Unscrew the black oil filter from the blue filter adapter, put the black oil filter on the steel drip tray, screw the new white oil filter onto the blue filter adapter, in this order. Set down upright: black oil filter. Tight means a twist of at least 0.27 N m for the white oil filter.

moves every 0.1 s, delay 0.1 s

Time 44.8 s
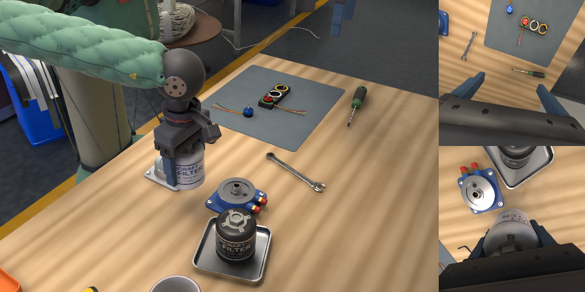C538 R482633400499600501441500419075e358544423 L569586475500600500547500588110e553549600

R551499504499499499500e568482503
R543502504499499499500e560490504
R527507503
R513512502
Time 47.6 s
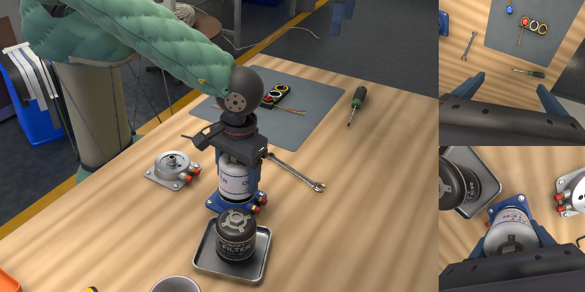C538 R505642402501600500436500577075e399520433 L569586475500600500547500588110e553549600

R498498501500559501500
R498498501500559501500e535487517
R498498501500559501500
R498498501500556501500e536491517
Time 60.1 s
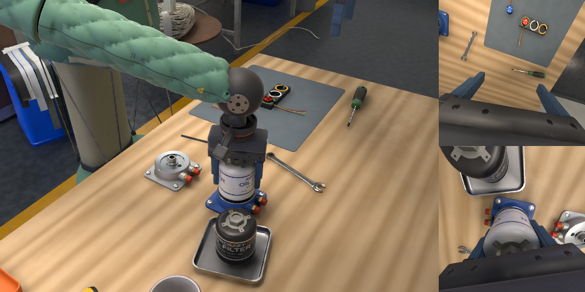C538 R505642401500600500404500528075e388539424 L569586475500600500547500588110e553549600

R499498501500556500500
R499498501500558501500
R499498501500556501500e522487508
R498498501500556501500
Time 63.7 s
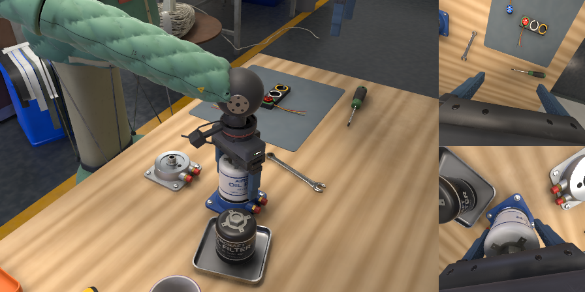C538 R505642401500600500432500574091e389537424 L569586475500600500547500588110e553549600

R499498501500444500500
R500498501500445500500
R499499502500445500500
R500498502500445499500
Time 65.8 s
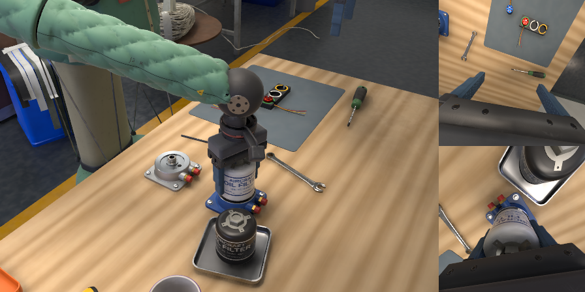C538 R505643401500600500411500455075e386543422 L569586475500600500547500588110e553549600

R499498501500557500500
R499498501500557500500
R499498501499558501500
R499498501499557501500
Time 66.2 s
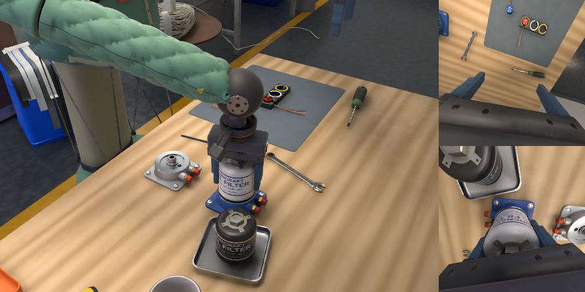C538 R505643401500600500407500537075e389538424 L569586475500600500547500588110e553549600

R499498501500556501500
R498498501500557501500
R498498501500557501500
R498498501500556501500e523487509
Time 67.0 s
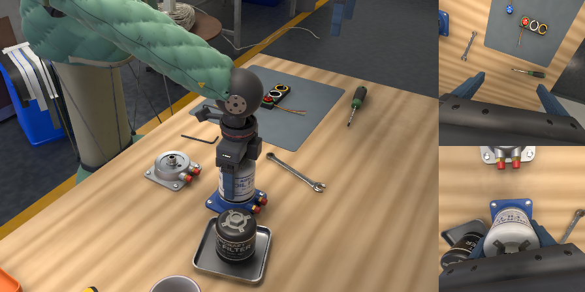C538 R505643401501600500551500586075e397524431 L569586475500600500547500588110e553550600

R499498502501559501500e530486514
R498498502501560501500
R499498502500559500500e533487516
R499498502500560500500
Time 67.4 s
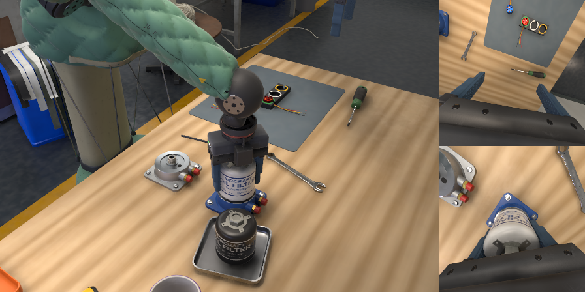C538 R505643401500600500599500514075e406514438 L569586475500600500547500588110e553550600

R499498502500559501500e537489519
R499498501500557501500e530495513
R499497501500549501516e518504504
R498497501500529501500
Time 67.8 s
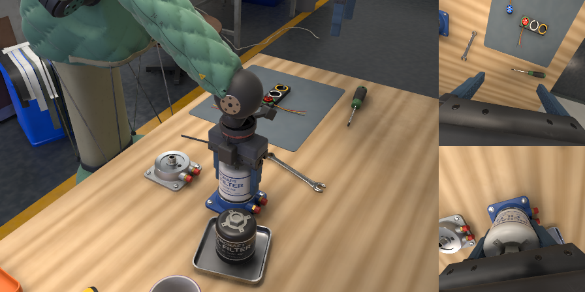C538 R505643401501600500581500441075e415506446 L569586475500600500547500588110e553549600

L498498501
R499497502500501501500
R500498502500494500500 L499498502
R500498502500472500500
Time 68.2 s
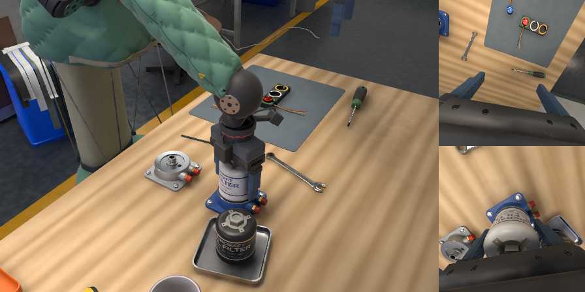C538 R505643401500600500564500423091e417505448 L568586475500600500547500588110e553549600

R500498501500451500500 L500499502
R499498500500442500500e483531474
R499499501500440500500
R500498502500440500500
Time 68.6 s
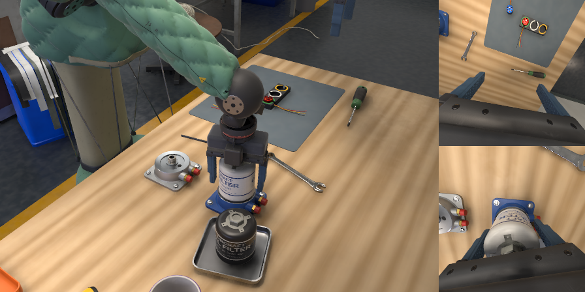C538 R505643401500600501596500472091e408512440 L569586475500600500547500588110e553550600

R500498502500441500500e490530481
R500498501500442499500
R499498502500442500500
R498498501500443500500e496525488
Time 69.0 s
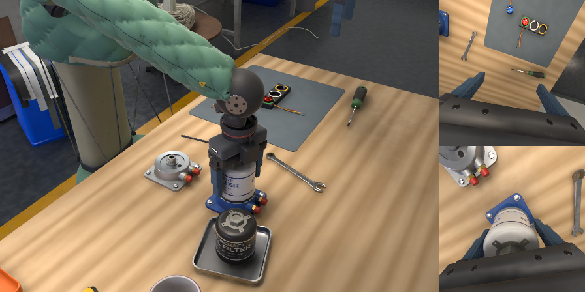C538 R505643401500600500574500567091e399522432 L569586475500600500547500588110e553549600

R500498501500443500500
R500498502500443500500 L500498502
R499498502500443500500
R499498501500445500500
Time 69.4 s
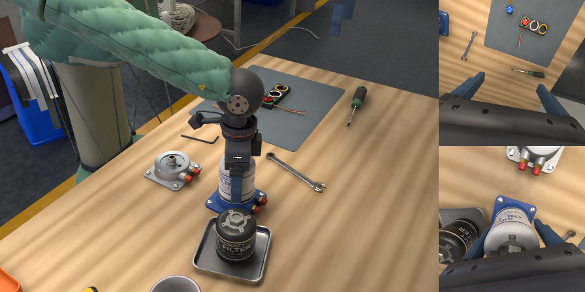C538 R505643401500600500497500600091e393530428 L569586475500600500547500588110e553550600

R499498501500444500500
R499498501500443500500
R500499502500444500500
R500498502500444500500
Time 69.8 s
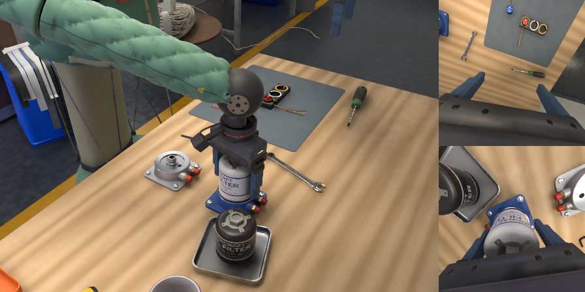C538 R505643401500600500423500564091e389538424 L569586475500600500547500588110e553550600

R500498501500444500500
R499498501500445499500
R499498501500444500500
R499498501500445500500
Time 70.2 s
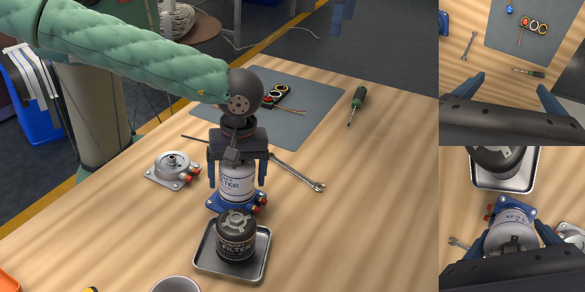C538 R505643401500600500401500485091e387543422 L569586475500600500547500588110e553550600

R500497502500446500500
R499499502500452500460
R500498501500474500460
R499498501500492500460
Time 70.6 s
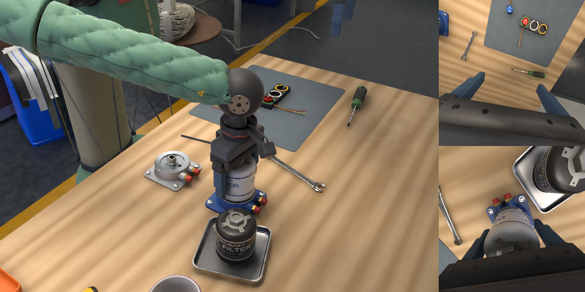C538 R505643401500600500436500423083e385546421 L569586475500600500547500588110e553550600

R499497501500499500490
R499497501500500500490
R499497501500501500490
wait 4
R499497501500523500500
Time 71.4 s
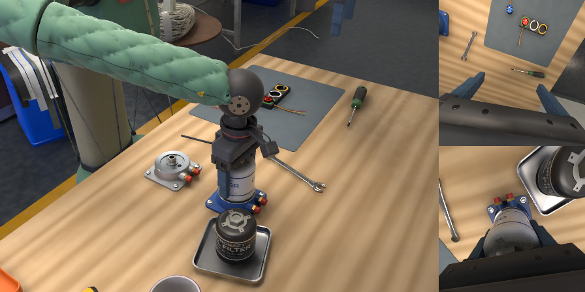C538 R505643401500600500438500422075e385547421 L569586475500600500547500588110e553550600

R499497501500546500500
R499498501500555500500e517487505
R499498501500556500500
R499498501499557500500
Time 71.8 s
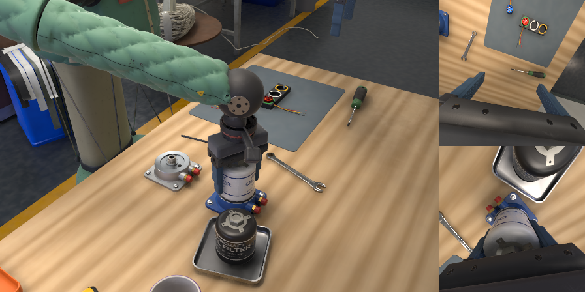C538 R505643401500600500411500455075e387543422 L569586475500600500547500588110e553550600

R499498501499555500500
R499497501499555500500
R499497501500555500500
R499497501500556501500
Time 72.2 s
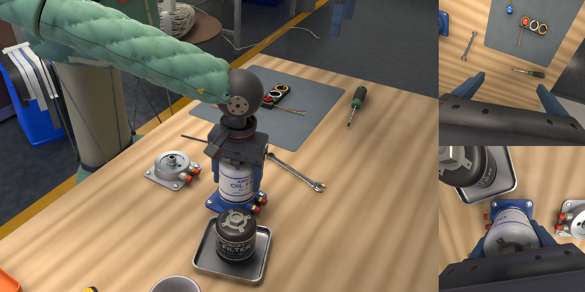C538 R505643401500600500411500545075e389537425 L569586475500600500547500588110e553550600

R499497501500554501500
R499497501500554501500
R498497501500557501500
R498498501500558501500e525486509
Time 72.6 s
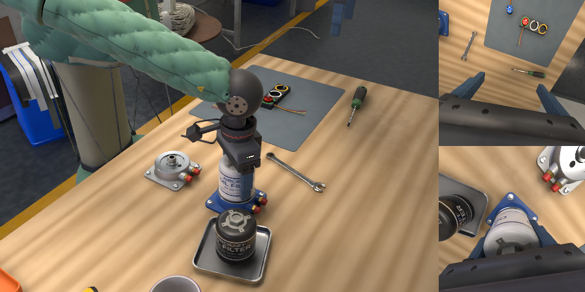C538 R505643401501600500474500597075e392531427 L569586475500600500547500588110e553550600

R499498501500558501500
R499498502500558501500
R499498502500558501500e528487512
R498498501501557501500
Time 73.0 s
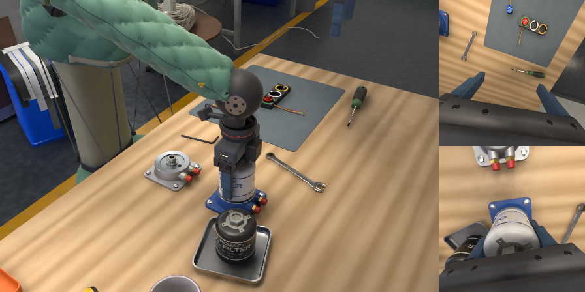C538 R505643401501600500548500588075e398522432 L569586475500600500547500588110e553549600

R499498502501557501500e530487514
R499498502500558500500
R499498502500557500500e533488517
R499497502500554500500e525496510
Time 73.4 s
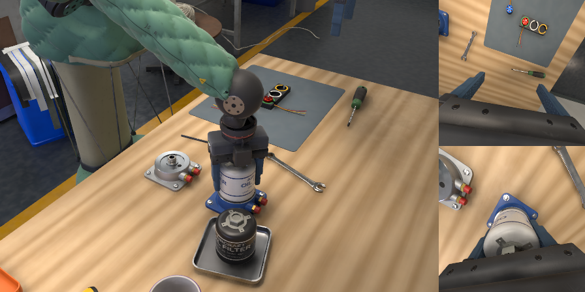C538 R505643401500600500598500520075e407513439 L569586475500600500547500588110e553549600

R499497502500547500500e506512494
R499497501500538500500e495521485
R498497501500531500500e495522485 L498498501
R499497501500525500500e497521486
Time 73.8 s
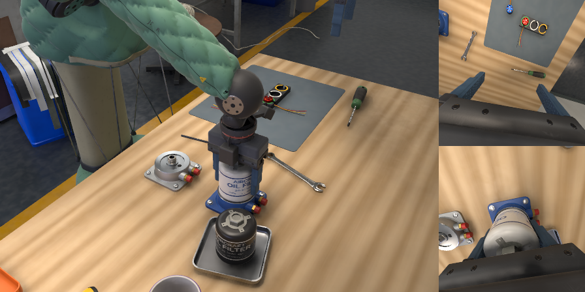C538 R505643401500600500581500441075e408512440 L569586475500600500547500588110e553550600

R499497502500520500500e499520488
R499497502500518500500e501519489
R499497502500518500500e501518490
R499497502500518500500e501518490 L500498503
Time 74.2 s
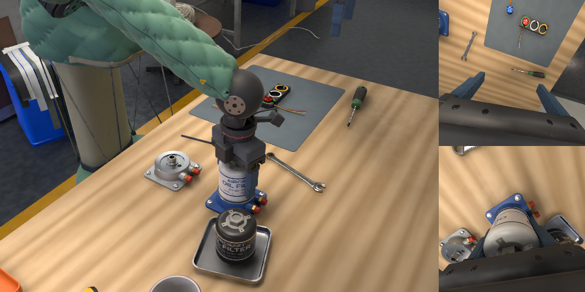C538 R505643401500600500558500419075e404516437 L569586475500600500547500588110e553550600

R499497502500518500500
R499497501500516500500e510509497 L499498502
R499497502500512500500
R499498501500500500500 L499498502
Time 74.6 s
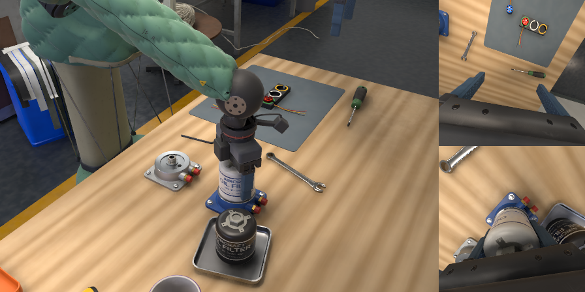C538 R505643401500600500537500407075e402518435 L569586475500600500547500588110e553550600

hold
hold
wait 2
R499498502500498500535
hold
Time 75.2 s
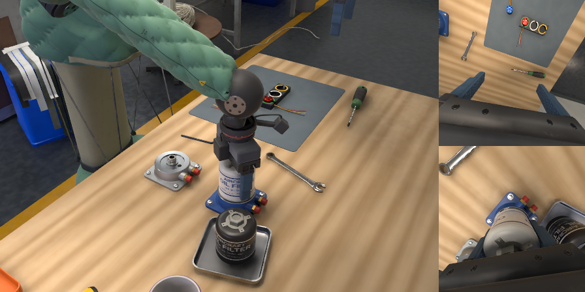C538 R505643401500600500536500407075e402518435 L569586475500600500547500588110e553550600

hold
hold
R500498501
hold
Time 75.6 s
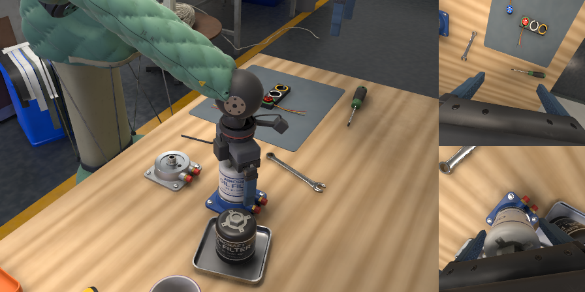C538 R505643401500600500537500407110e402519435 L569586475500600500547500588110e553550600

hold
R500488502
R499475502
R499459502 L499498502
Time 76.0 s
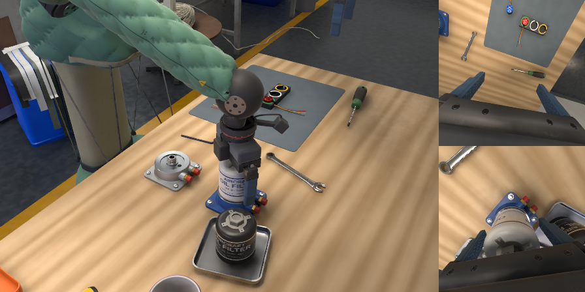C538 R505642401500600500538500407110e401518435 L569586475500600500547500588110e553550600

R500445502e488497500
R500438501e487497500
R499438500e493492504
R500449501e501491505
